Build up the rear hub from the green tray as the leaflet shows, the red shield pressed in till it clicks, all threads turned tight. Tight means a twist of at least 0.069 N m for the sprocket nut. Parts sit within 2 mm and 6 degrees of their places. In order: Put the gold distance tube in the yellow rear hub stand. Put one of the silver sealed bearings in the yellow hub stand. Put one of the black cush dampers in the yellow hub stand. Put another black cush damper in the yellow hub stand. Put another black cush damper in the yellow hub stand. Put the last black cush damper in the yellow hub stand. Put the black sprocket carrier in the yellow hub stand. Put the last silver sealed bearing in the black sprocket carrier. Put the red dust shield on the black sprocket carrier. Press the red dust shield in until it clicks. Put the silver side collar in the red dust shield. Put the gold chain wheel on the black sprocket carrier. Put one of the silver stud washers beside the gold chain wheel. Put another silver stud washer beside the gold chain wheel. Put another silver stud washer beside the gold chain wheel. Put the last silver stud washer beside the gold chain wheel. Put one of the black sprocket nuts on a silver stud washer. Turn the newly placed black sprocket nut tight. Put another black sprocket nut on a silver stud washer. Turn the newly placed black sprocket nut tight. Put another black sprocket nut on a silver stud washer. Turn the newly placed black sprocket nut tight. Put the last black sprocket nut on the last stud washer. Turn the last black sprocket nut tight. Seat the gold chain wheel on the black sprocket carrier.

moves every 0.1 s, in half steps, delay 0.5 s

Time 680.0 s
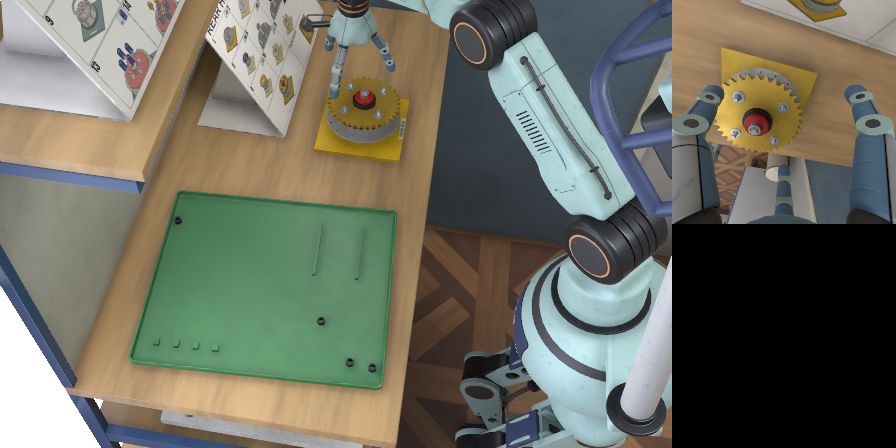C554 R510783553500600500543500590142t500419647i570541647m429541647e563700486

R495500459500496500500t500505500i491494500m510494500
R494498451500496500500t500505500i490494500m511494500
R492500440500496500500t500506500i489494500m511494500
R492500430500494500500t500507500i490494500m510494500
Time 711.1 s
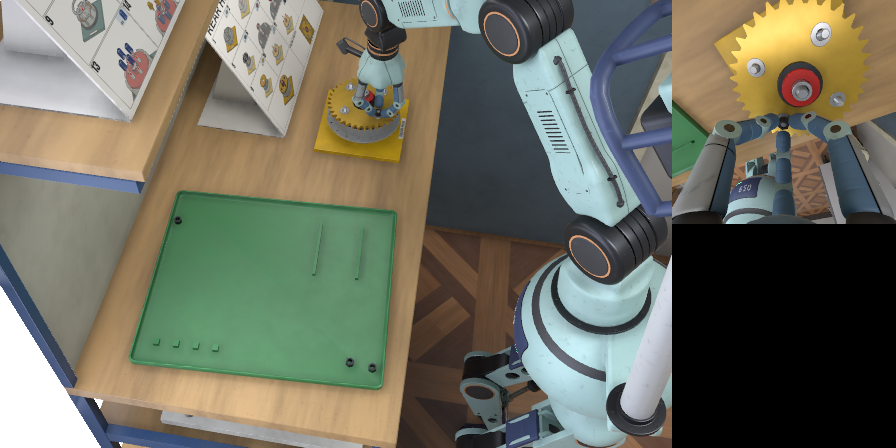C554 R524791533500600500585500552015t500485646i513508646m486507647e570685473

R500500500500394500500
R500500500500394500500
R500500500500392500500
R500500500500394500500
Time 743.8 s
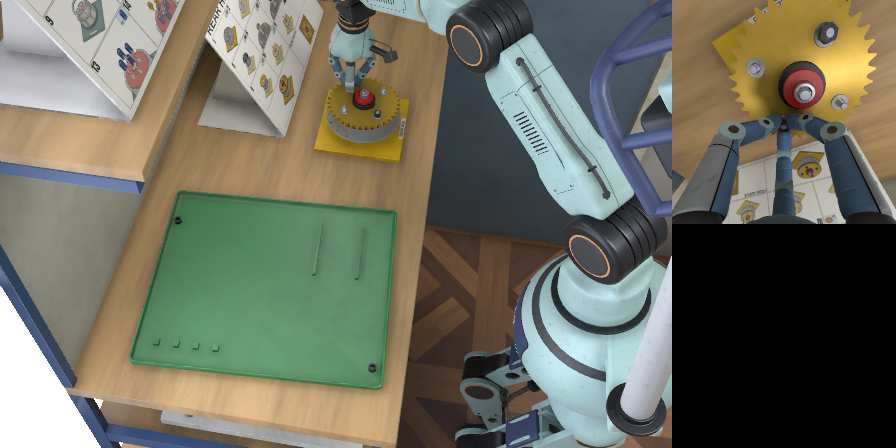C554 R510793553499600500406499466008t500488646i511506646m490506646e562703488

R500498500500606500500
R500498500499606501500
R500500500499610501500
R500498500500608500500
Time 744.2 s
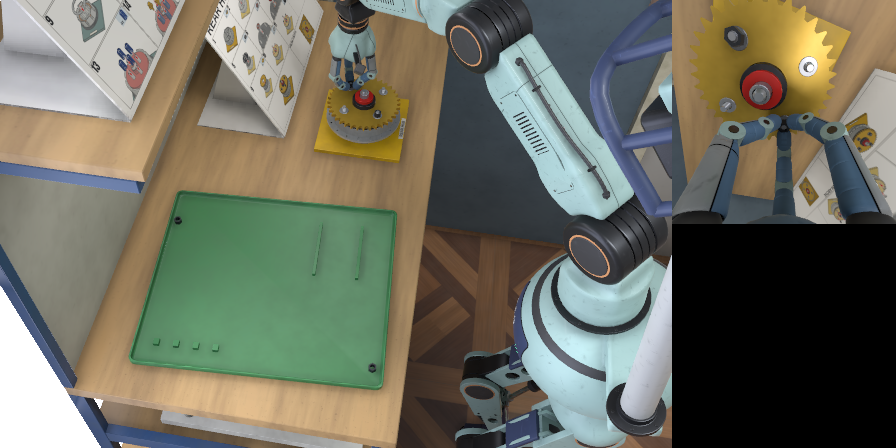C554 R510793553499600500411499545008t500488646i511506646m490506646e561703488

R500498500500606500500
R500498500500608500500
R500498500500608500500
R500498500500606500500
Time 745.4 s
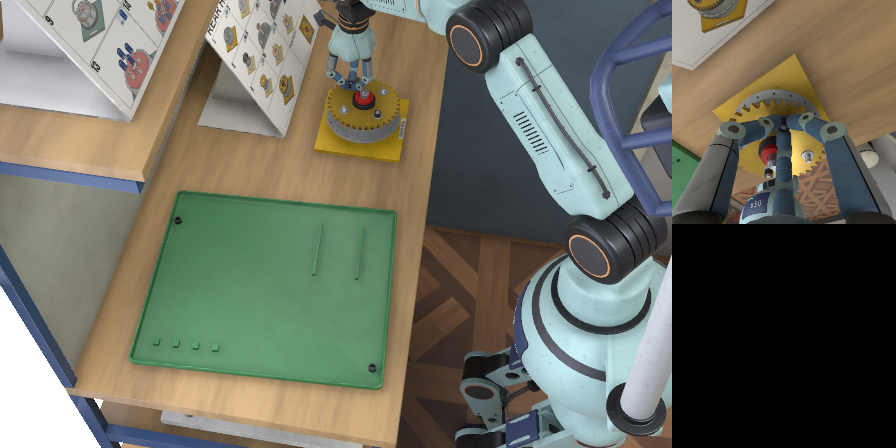C554 R510793553499600500598501521008t500488646i510506646m489506646e562703488

hold
hold
hold
hold
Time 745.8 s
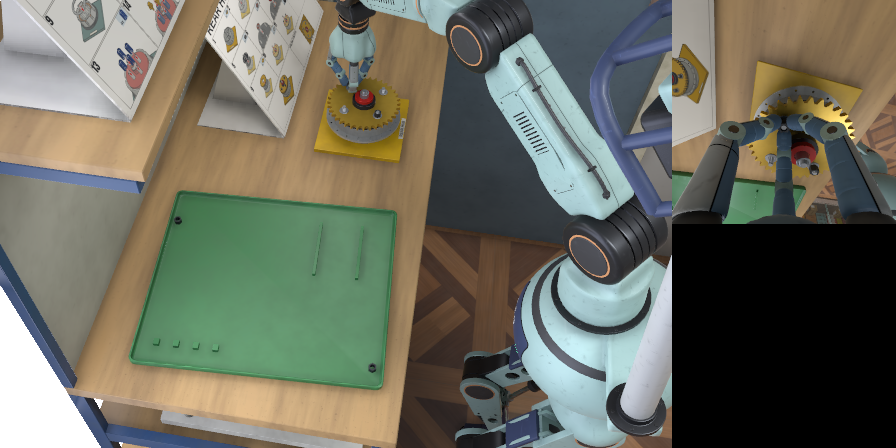C554 R510793553499600500590501456008t500488646i511506646m489506646e562703488

R500496500
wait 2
R500494500500496500500t500506497i493496496m507495496
R500492500500490500500t500502499i498498499m502498499
R500492500500472500500t500499500i501501500m499501500
R500492500500450500500t500497500i503502500m498502500
R500496500500424500500t500497500
R500500500500406500500i502501500
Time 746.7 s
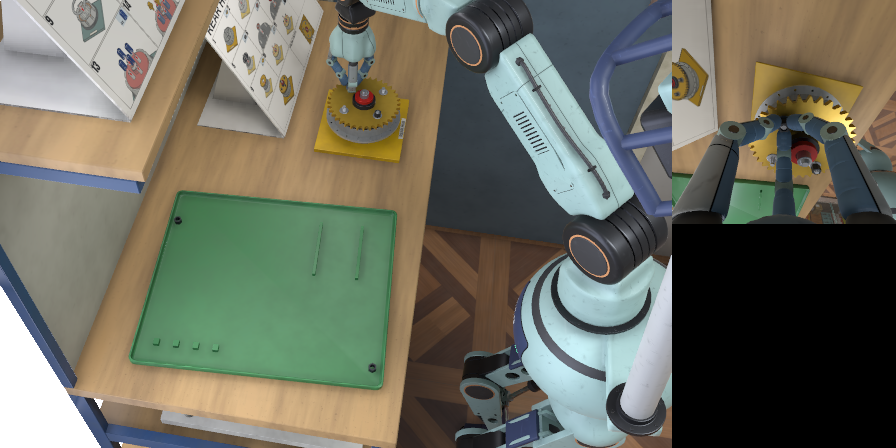C554 R510793553499600500589501454008t500488646i510506646m489506646e562703488

R500500500500396500500
R500500500500394500500
R500500500500394500500m499500500
R500500500500396500500t500499500
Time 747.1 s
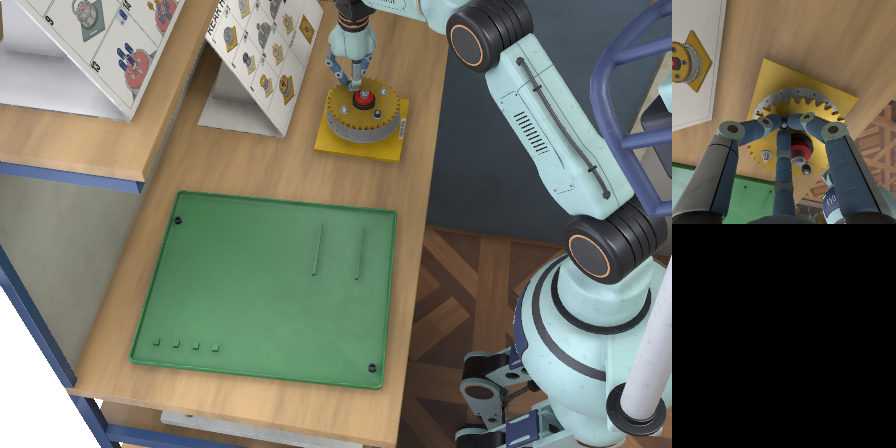C554 R510792553499600500597501475012t500486646i512507647m488507647e562702487

R500500500500396500500
R500500500500392500500
R500500500500394500500
R500500500501394501500
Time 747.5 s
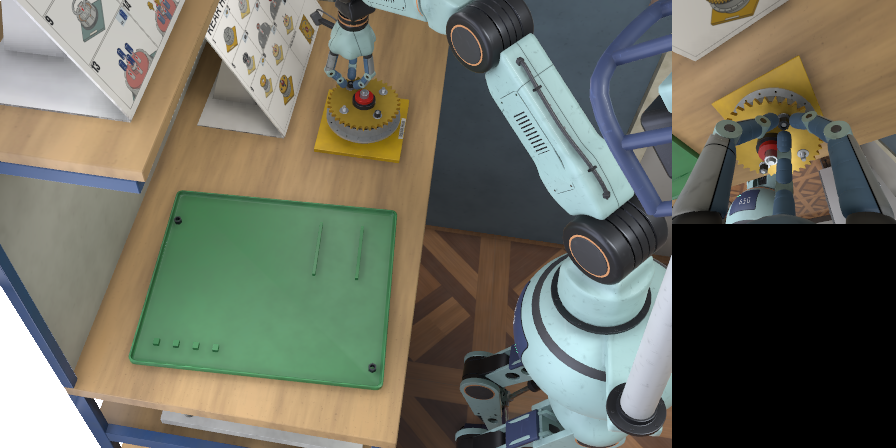C554 R510791553499600500587501549015t500484647i514508647m487508647e562703488

R500500500501394501500
R500500500500394500500
R500500500500394500500
R500500500500392500500
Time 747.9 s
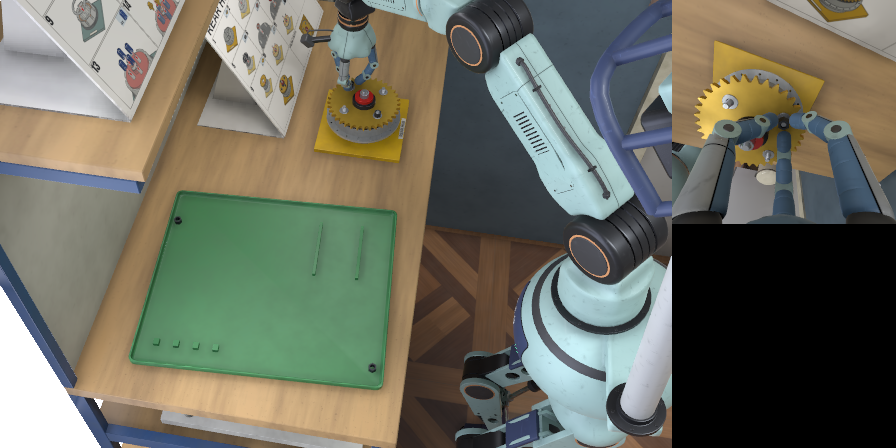C554 R510791553499600500525500597016t500483647i514508647m486508647e562703488

R500500500500394500500
R500500500501394499500
R500500500501394499500
R499500499500392500500
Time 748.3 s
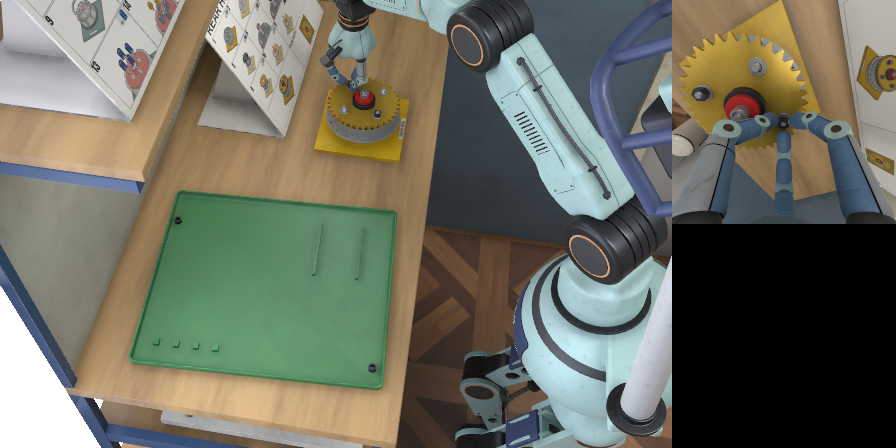C554 R510791553499600500448499585016t500483647i514508647m486508647e562702488

R500500500500394500500
R500500500500394500500
R500500500500392500500
R500500500501396501500
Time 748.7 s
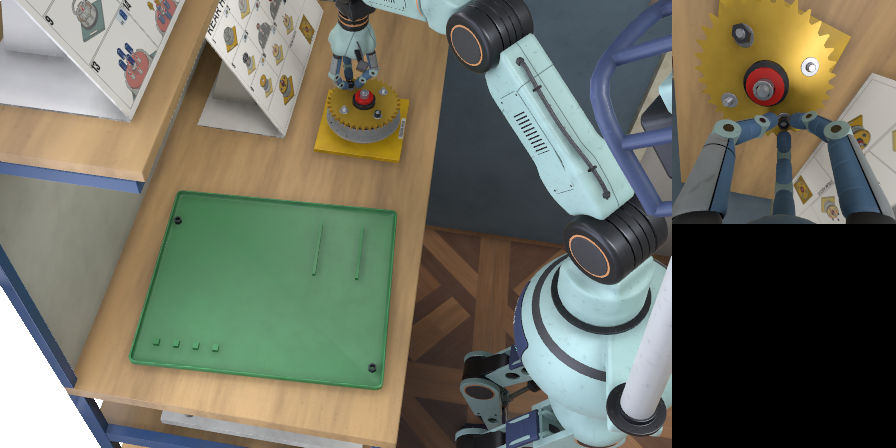C554 R510791553499600500402499521016t500483647i514508647m486508647e562703488

R500500500501394501500
R500500500500400500500
R500502500500422500500
R500504500500452500500
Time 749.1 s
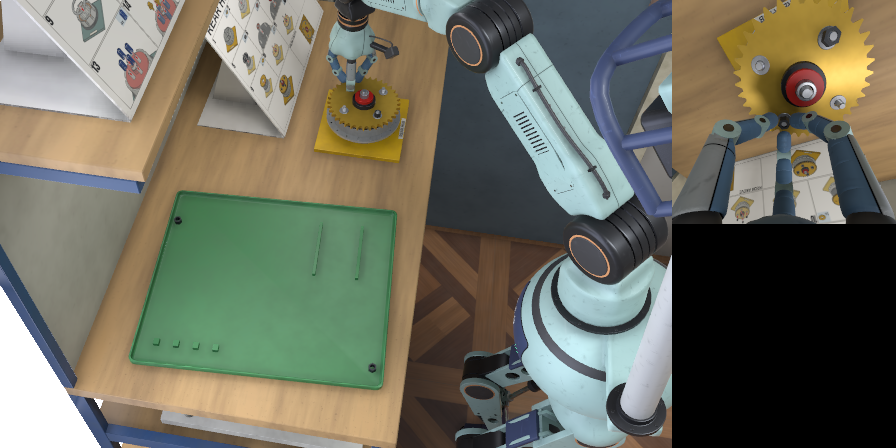C554 R510791553499600500418499443016t500483647i514508647m486508647e561703488

R500506500500478500500
R500506500
R500504500
hold
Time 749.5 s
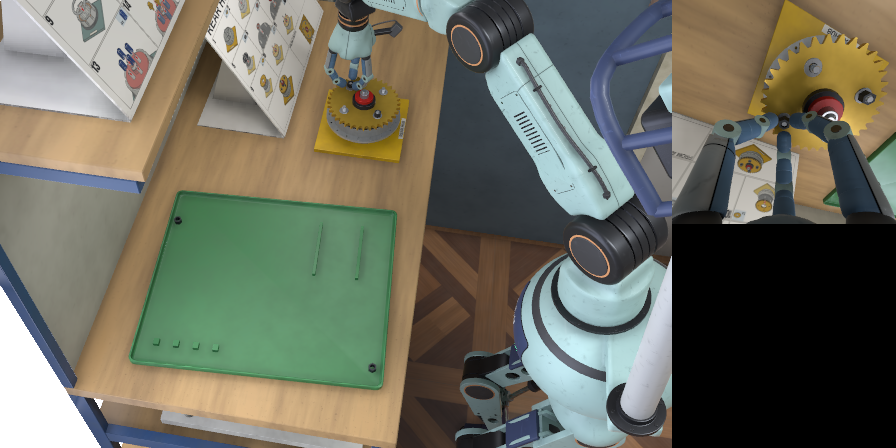C554 R510791553499600500483500402016t500483647i514508647m486508647e562703488

hold
hold
hold
hold
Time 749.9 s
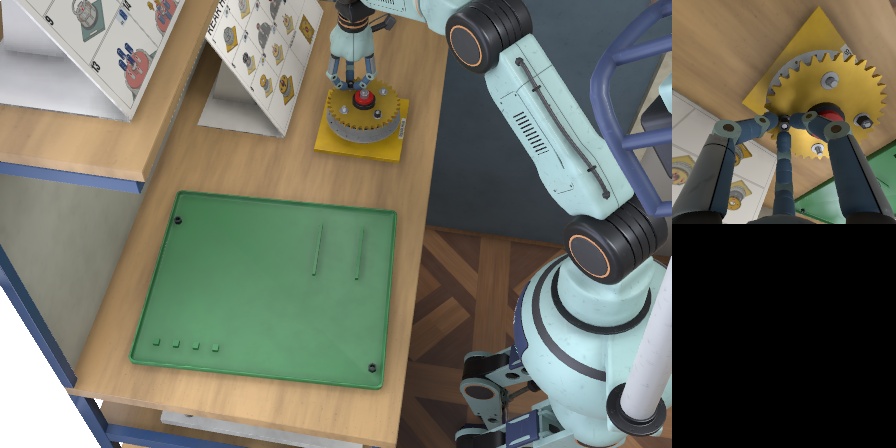C554 R510792553499600500505500400016t500483647i514508647m486508647e561703488

R500502500
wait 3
Rt500505500i496497500m504498500
R500500500500504500500
R500500500500510500500t500505500i496497500m504497500
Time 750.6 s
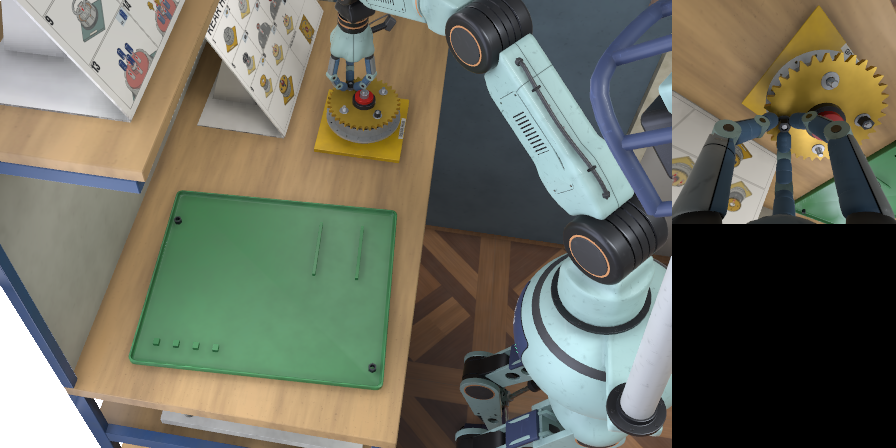C554 R510793553499600500505500400016t500483647i514508647m486508647e561703488

R500500500500518500500t500501500i500500499m505497500
R500500500500538500500t500503499i495498498m504498498
R500500500500560500500t500506497i491495495m508496495
R500500500500582500500t500507496i490495495m507495495
R500500500500598500500
R500500500500606500500t500506497
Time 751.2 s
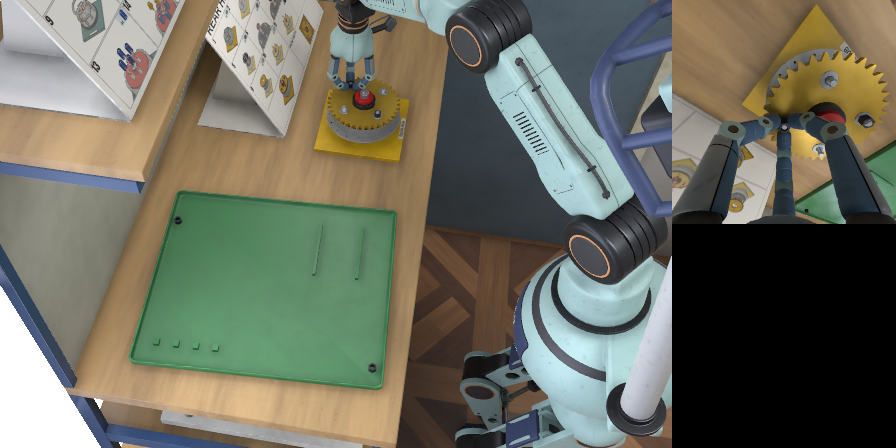C554 R510793553499600500501500400011t500487647i512507647m488507647e561703488

R500500500500608500500i491497496
R500500500500608500500t500507497i490496495m508495495
R500500500499606499500t500508496i489495494m509494494
R500498500499606499500t500509496i489494494m511494494
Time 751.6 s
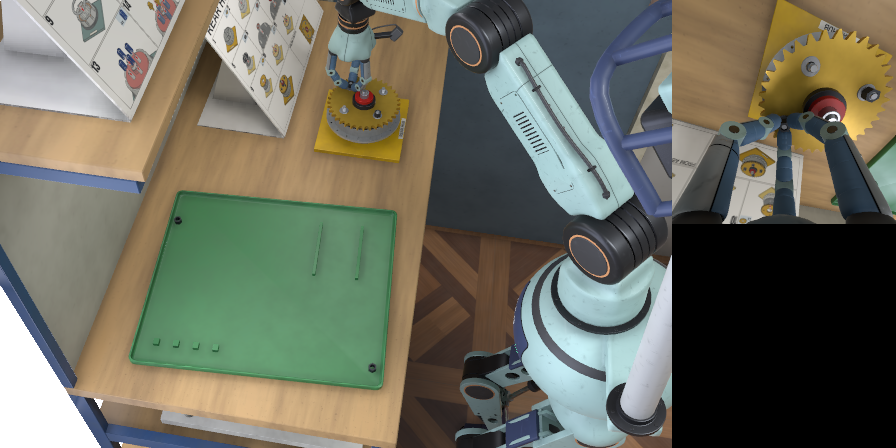C554 R510793553499600500459500409009t500488647i512505647m490507647e561703488

R500498500500608500500
R500498500500608500500
R500498500499608501500
R500500500500606500500
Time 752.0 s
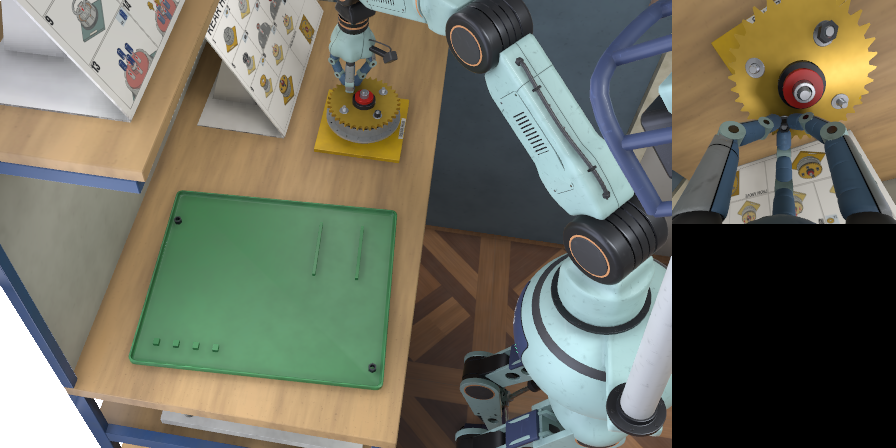C554 R510793553499600501406499467009t500488646i511506647m489506647e561703488

R500498500500606500500
R499498499500608500500
R500498500500606500500
R499498501500606500500
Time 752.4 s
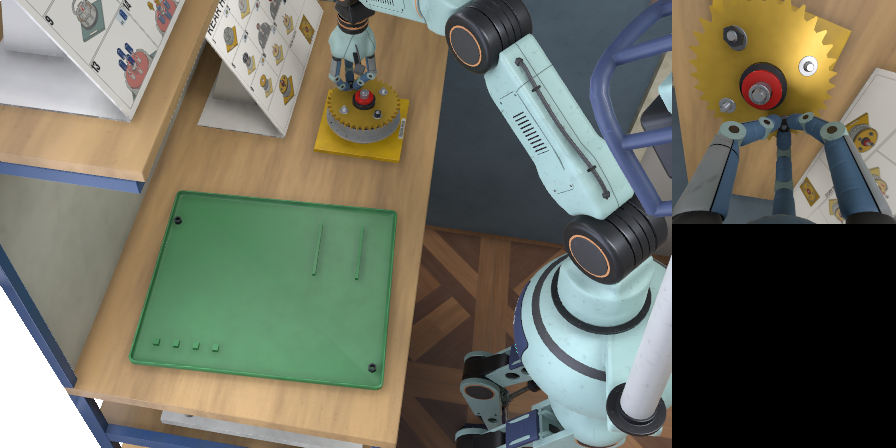C554 R510793553500600500411500546008t500488646i511506647m490506646e561703488

R499498501500608500500
R500498500500608500500
R500498500500610500500
R500498500500608500500
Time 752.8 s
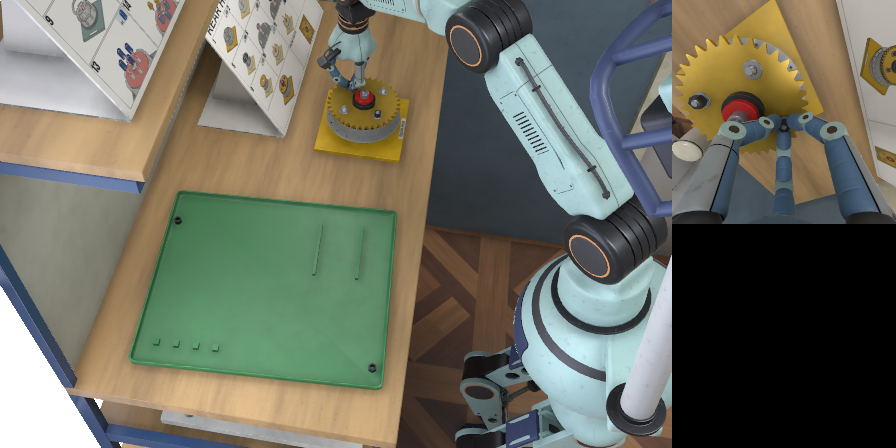C554 R510793553499600500473500596008t500488646i511506647m490506647e561703488

R500498500500606500500
R500498500500606500500
R500498500500608500500
R499500501500608500500t500507496i491495495m509494494
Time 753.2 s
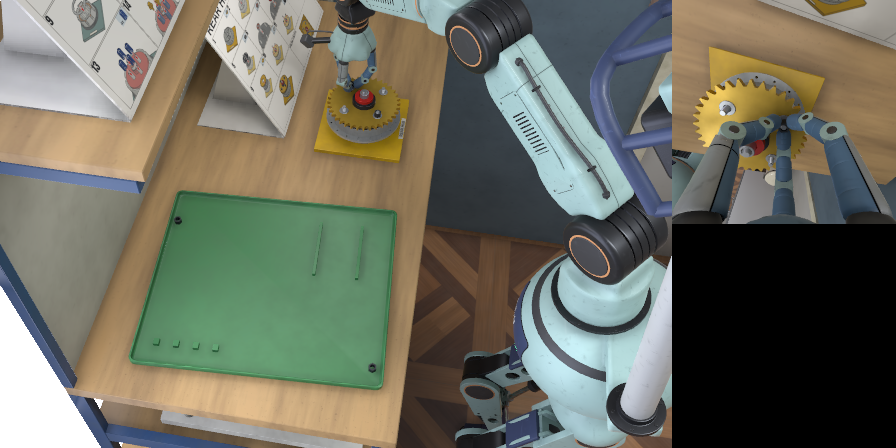C554 R510793553499600500552500586008t500488647i511506646m489506647e561703488

R499500501500600500500t500506497i493496496m506494496
R500498500500564500500i492496496m507494495
R500498500t500507496i491494495m509493494
Rt500506497i492495496m508494495
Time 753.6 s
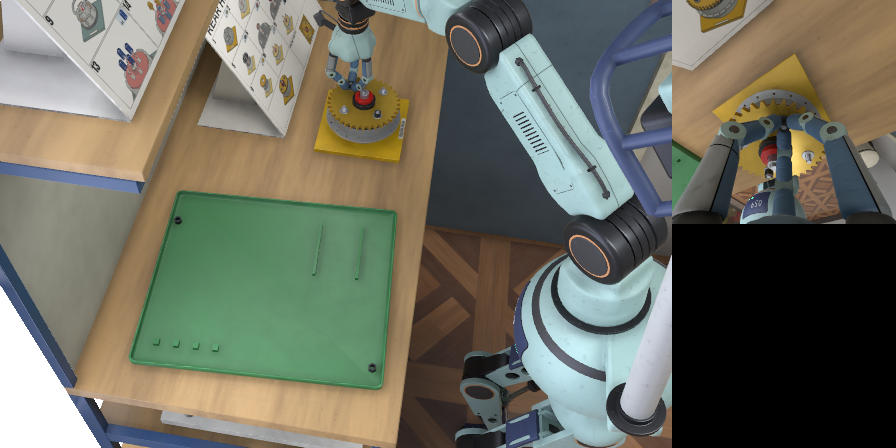C554 R510793553499600500598501521008t500488647i511506647m490507647e561703488

Rm507495496
Rt500504498i494497497m505496497
R500496500500496500500t500502499i498499499m502499499
R500492500500490500500t500499500i501500500m499500500
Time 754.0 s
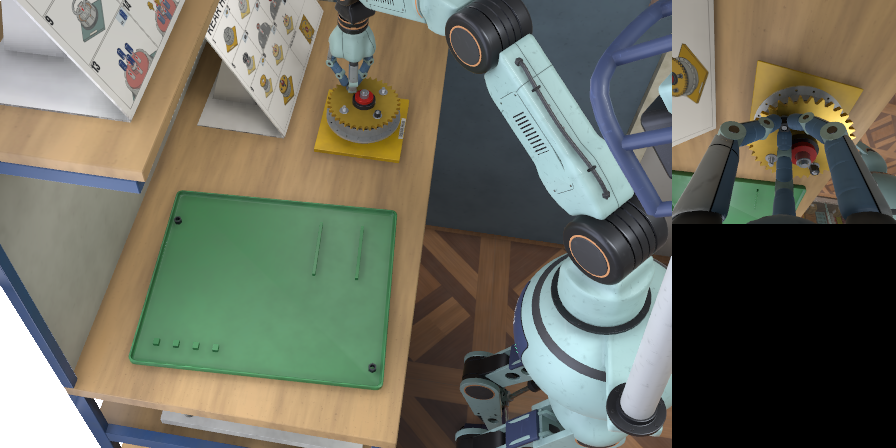C554 R510793553499600500589501455009t500488646i511506647m490506647e561703488

R500492500500472500500t500497500i503501500m497502500
R500494500500450500500t500497500
R500496500500424500500
R500500500501404501500i501501500
R500500500501398501500t500499500
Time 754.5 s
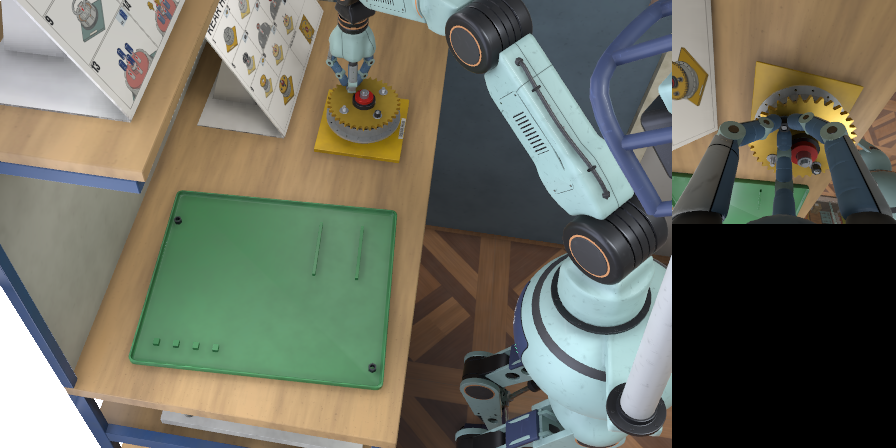C554 R510793553499600500590501455009t500488646i511507647m489507647e561703488

R500500500500392500500
R500500500500394500500
R500500500500394500500
R500500500500394500500
